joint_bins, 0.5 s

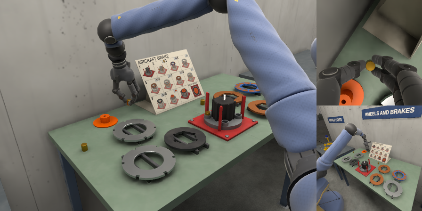R joints -32 141 16 86 -72 30 -65, 770 -659 74, 0 -25 -97, -100 0 0, 10, tips 0 -18 177, 15 14 178, -15 16 179. Torso joints 305. Base. Camera 244 291 513, 34 -85 -41, -94 -35 -4

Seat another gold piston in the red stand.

173 117 119 164 113 125 106 0 128 131 126 128 126 127 128 126 127 128 128 128 128
